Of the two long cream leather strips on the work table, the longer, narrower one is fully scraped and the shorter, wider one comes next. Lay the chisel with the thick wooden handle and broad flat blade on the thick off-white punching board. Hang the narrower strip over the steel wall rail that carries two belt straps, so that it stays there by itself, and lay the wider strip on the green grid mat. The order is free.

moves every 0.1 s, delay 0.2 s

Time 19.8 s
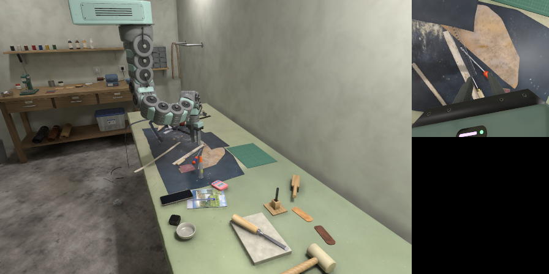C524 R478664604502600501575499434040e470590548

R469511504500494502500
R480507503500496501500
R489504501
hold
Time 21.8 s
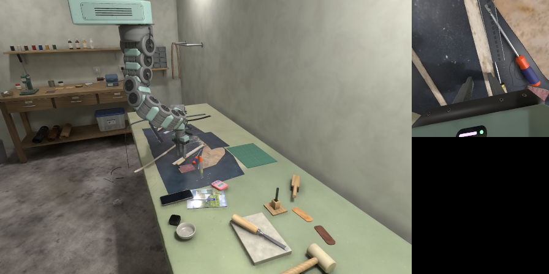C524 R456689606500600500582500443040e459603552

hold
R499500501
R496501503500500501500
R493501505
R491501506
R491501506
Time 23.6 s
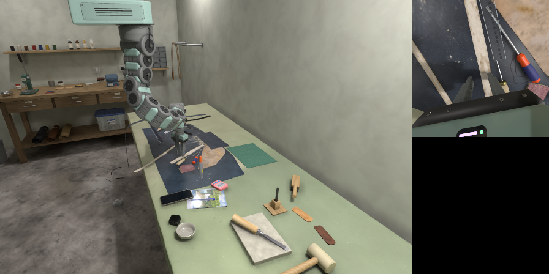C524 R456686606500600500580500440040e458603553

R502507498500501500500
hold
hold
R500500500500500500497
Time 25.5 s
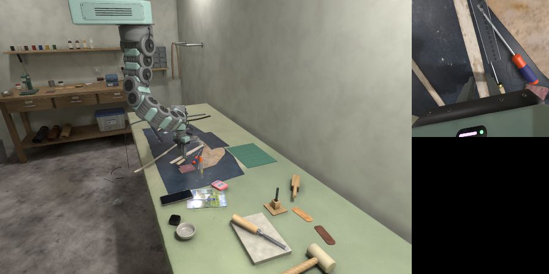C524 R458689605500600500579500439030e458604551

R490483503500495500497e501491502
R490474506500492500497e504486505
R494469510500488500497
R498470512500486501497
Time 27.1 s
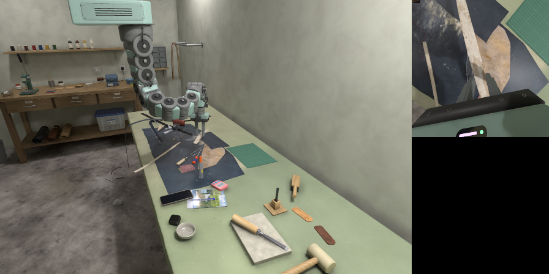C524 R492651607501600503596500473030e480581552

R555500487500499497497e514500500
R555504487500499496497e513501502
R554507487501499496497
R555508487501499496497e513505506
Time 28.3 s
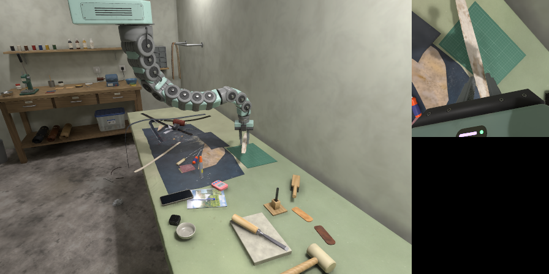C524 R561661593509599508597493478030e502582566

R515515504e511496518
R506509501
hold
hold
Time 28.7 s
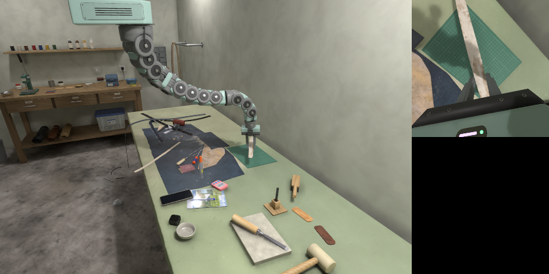C524 R571669595511599508597491478030e510582578

hold
hold
hold
hold
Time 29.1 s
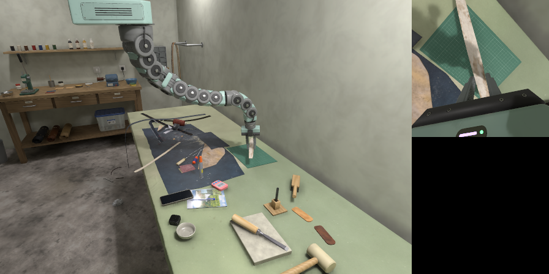C524 R571670595511599507597490478030e510583578

hold
hold
hold
hold
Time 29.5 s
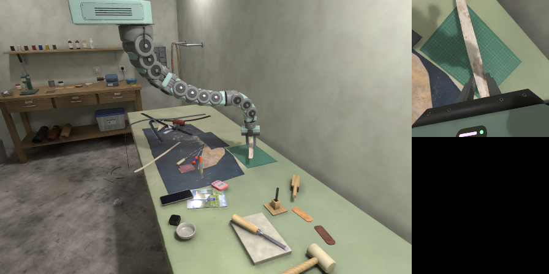C524 R571670595511599507597491478030e510583578

hold
hold
hold
hold
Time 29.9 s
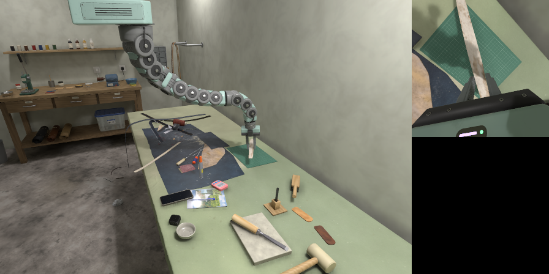C524 R571670595511599507597491478030e510583578

hold
hold
hold
hold
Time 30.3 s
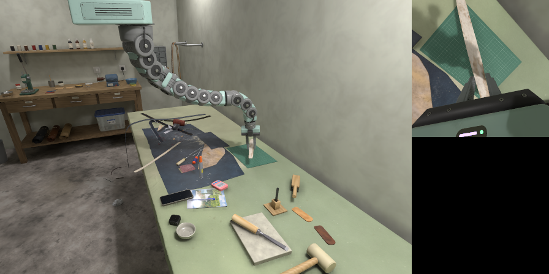C524 R571670595511599507597491478030e510583578

hold
hold
hold
R500510501
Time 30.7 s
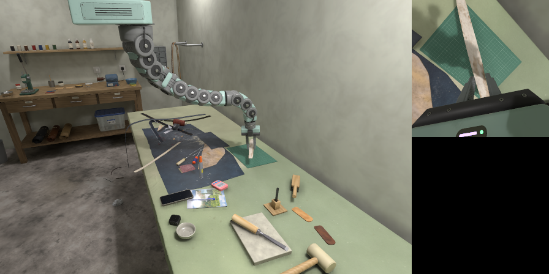C524 R571670595511599507597491478030e510583578

R499520502
R499525503
R500527503500501500500
R500522502
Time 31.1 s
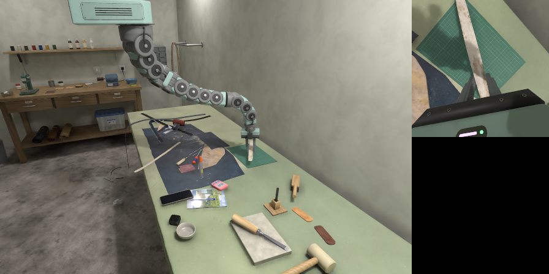C524 R571676595511599507597491478030e511583580

R499517502
R498515500
R501511500500500499513
R502505501
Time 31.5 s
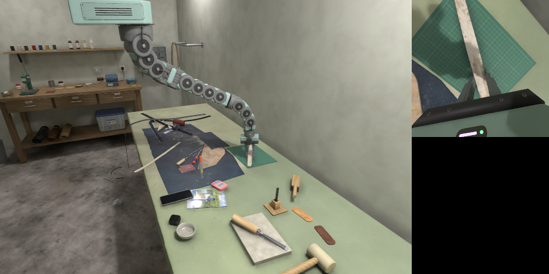C524 R570685596510599507597491477030e516581584

hold
hold
hold
hold
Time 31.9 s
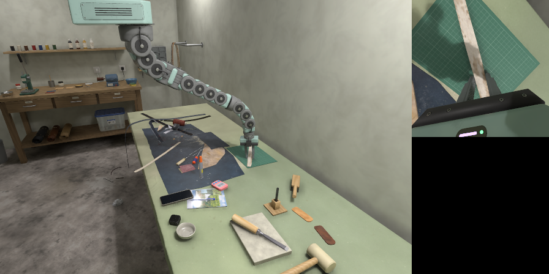C524 R570687596511599507597491477032e517582583

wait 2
R500499500
R500495500e501494500
R500489500e501488500
R501484500e501484500
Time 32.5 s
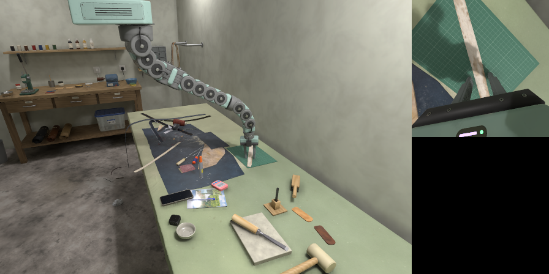C524 R570687596511599507597491477043e517582583

R500480501e500480501
R499475500e499476502
R500473500e498474503
R499475499e499476502
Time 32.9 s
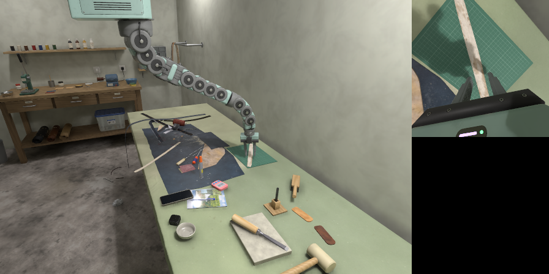C524 R570681596511599507597491477043e517576583

R499478500e500478500
R500478500e500477500
R500477499e500478500
R500477500e500478500
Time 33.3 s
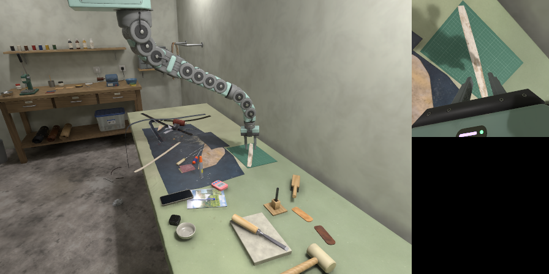C524 R570670596511599507597491477043e517565584

R499479499e500478499
R500478499e501478499
R500478500e501478499
R500477500e500477500
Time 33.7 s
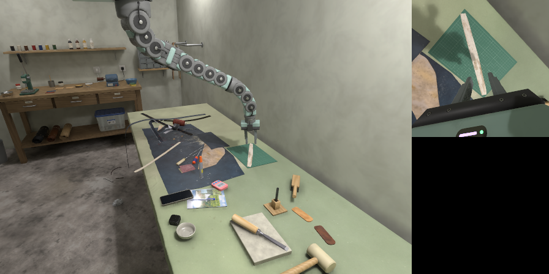C524 R570660596511599507597491477043e517555584

R500477500e500477500
R500477501e500477500
R500477499e500477500
R500478500e500478500
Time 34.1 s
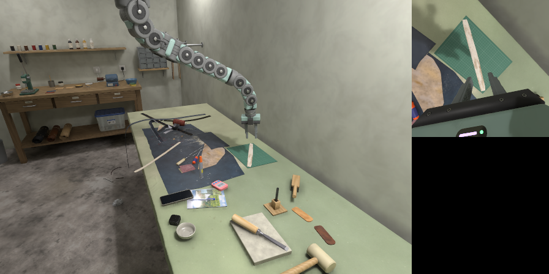C524 R570650596511599507597491477043e517545584

R500479500e500479500
R500480500e501480499
R500484501e501482496
R500489500e501488496
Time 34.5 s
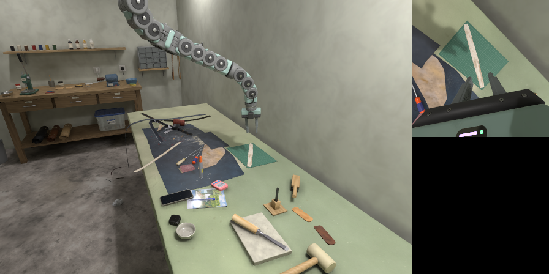C524 R570640596511599507597490477043e517535584

R500494500e500494498
Re500498500
hold
hold
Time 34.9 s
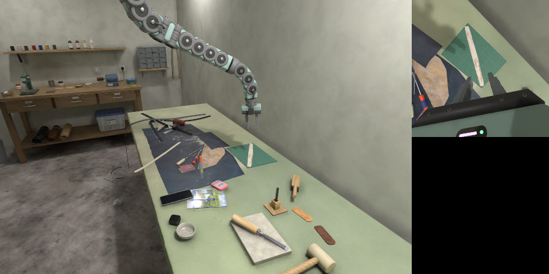C524 R570635596511599507597491477043e517530583

hold
hold
Re495509496
R500500500e492514493
Re493514492
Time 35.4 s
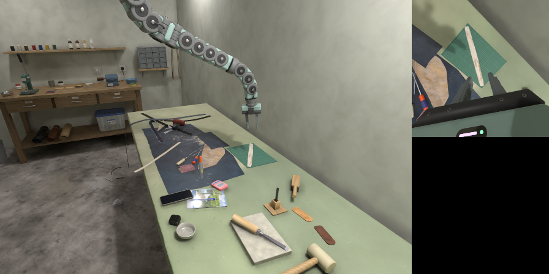C524 R570635596511599507597491477043e517530583

hold
Re497507494
hold
hold
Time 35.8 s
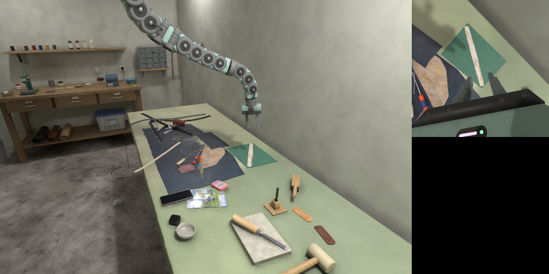C524 R570635596511599507597490477043e515535581

Re500502494
R498500499500500500497
R490501499
R477506501499501501500
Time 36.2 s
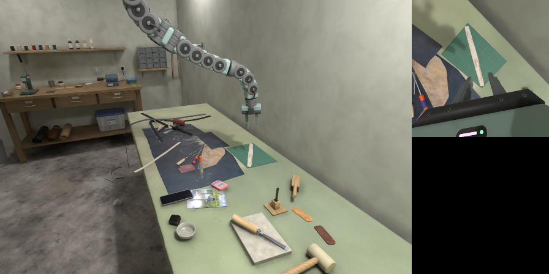C524 R570635596511599507597490477043e514536579

R464509500498502502497
R455510501498502502500
R448512500497503502497
R446512501497503502500
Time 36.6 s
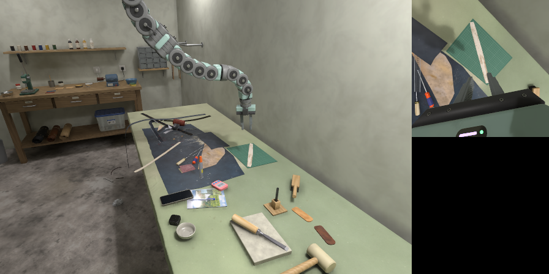C524 R559637596510599505597492475037e503546578

R446511501497503503497e450521509
R446512501497502503500e451518511
R445512501497502503500e452516509
R445512500497503502500
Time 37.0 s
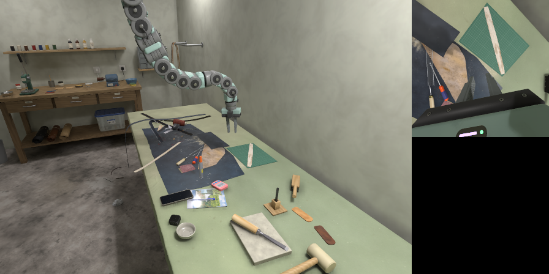C524 R536642596507600501596493471031e481558580

R446511501497503502500
R445512500496503503500
R446512500496503503500
R447512501497502503500
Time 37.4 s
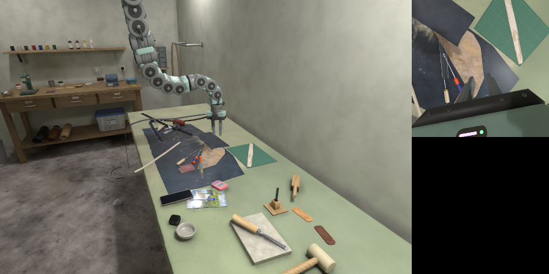C524 R513646596505600497594495468031e460565582

R447511501497502502500
R447510501497503502500
R445512500497503503500
R448511501497503502500
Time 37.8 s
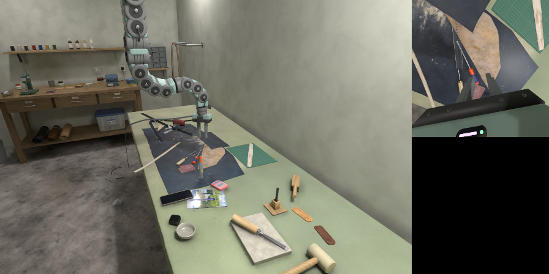C524 R490651596501600492593496464031e441568583

R447511500497503502500
R447510500497503503500e461498502
R446511500497503503500e461496502
R446511501497502503500e463495501
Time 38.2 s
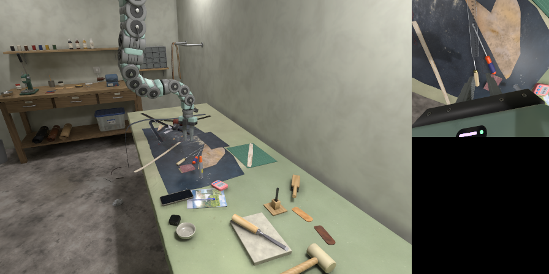C524 R467656596498599488592497460031e423569582

R447510500497502502500
R447510501498503502500
R447510501498503502500
R448510501497503502500
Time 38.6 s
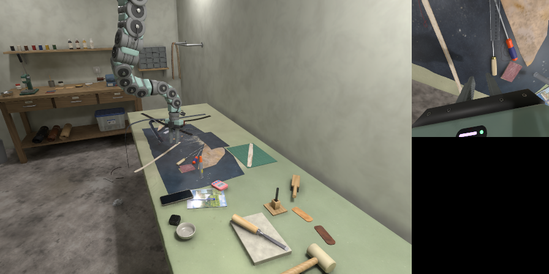C524 R443660596494598484590498457031e406567583

R451510501498503502500
R456509500498502502500
R466506499498502502500
R478504501
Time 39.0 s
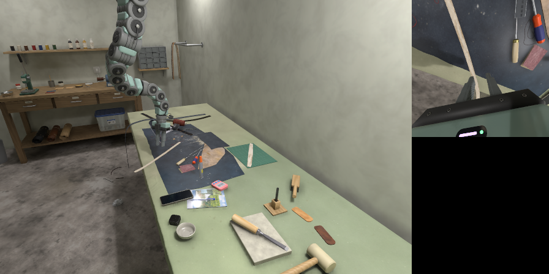C524 R422665597490598481588499453031e393564582

R490502501
R497500501500500501500
hold
hold
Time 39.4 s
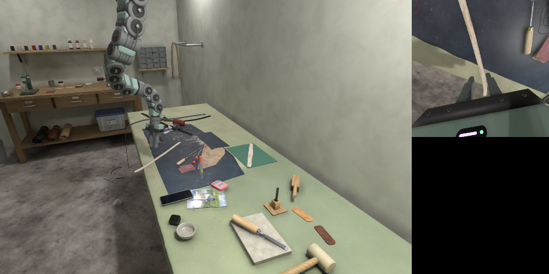C524 R413666596489597479587500452031e388563582

R501509501503500498497
R503518502506500497500
R503526502509500496500
R505531505511500494500
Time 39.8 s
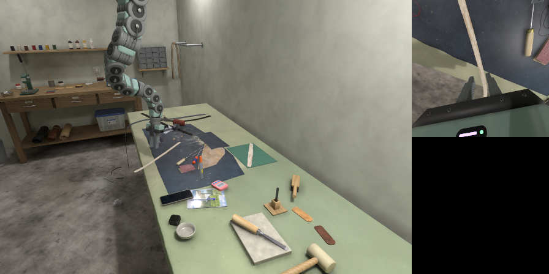C524 R414669597490598482587500452031e388563581

R504530504511499494500
R504526503509499495500
R501521501506500496500
R502515501504500497500
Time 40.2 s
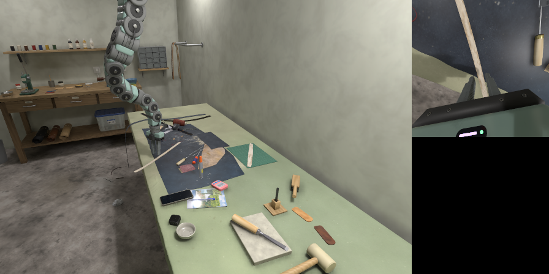C524 R416681599497600495588500452028e388569575

R500512501
R500510500501500500500
R500505501
hold
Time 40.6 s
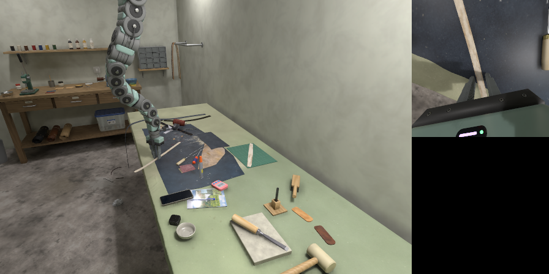C524 R416688599500600499588500452028e389573572

R500500500
hold
R501500500500500500497
hold
R500500500
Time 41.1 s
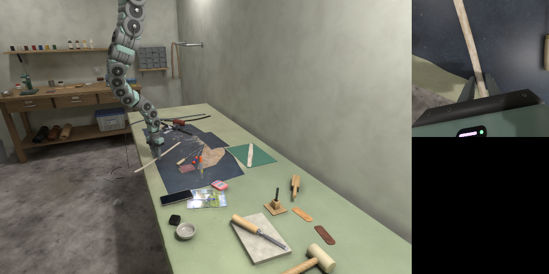C524 R416689599500600500588500452028e390574572

R499500500500500500497
hold
R500500500500500500497
hold
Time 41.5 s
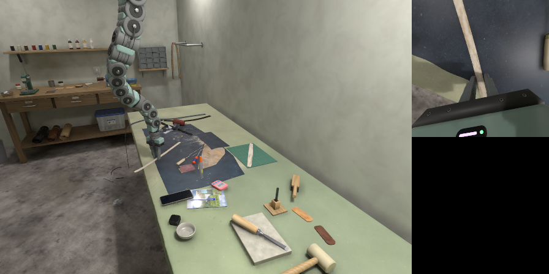C524 R416689599500600500588500452022e390574572

R501500500500500500497
hold
R500500500
R499499500
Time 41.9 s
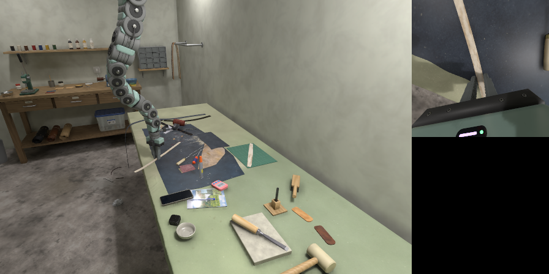C524 R416689599500600500588500452019e390574572

R500491500
R500481501
R500474501
R499470499500500500500
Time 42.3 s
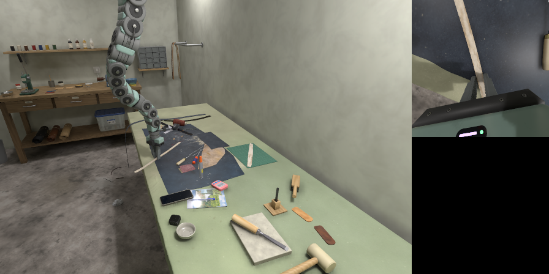C524 R416687599500600500588500452019e389573572

R500462499e482475502
R499454500
R499450501
R498451498
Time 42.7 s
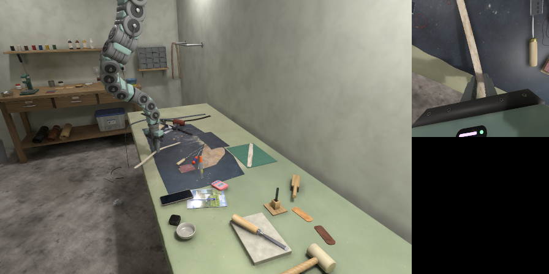C524 R416674599500600501588500452019e383565572

R500460499
R501470499
R499475499e498481496
R499477499e501491485
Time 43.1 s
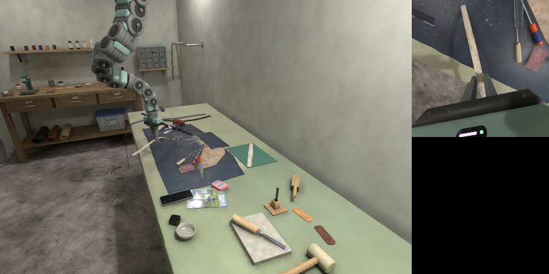C524 R416653599500600501588500452019e377549573

R499480500e503498481
R500485500e503499485
hold
R500499500
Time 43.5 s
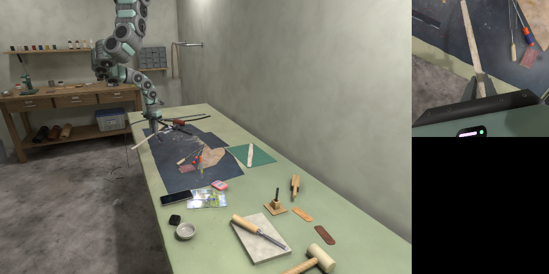C524 R417643599501600501588500452019e377544568

hold
hold
hold
hold
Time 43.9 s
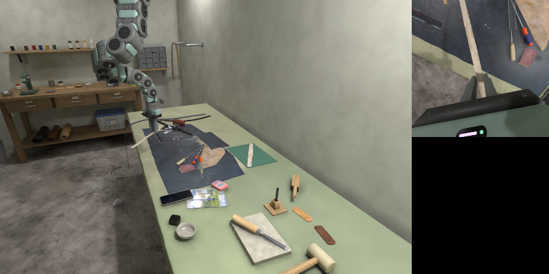C524 R416642599500600500588500452019e378544567

hold
hold
hold
hold
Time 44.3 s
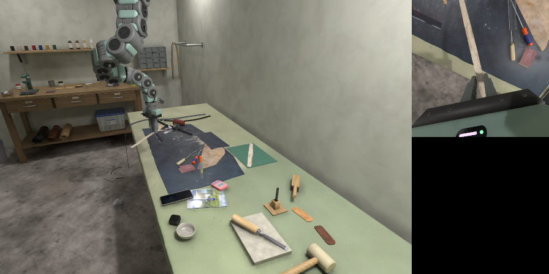C524 R416642599500600500588500452019e378544567

hold
hold
hold
hold
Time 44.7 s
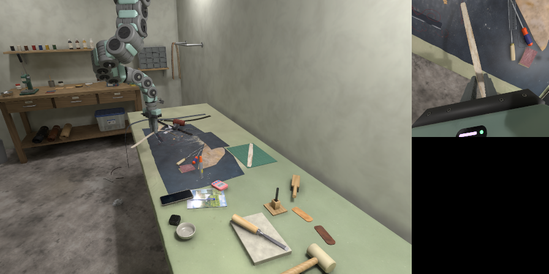C524 R416642599500600500588500452019e378544567

hold
hold
hold
hold
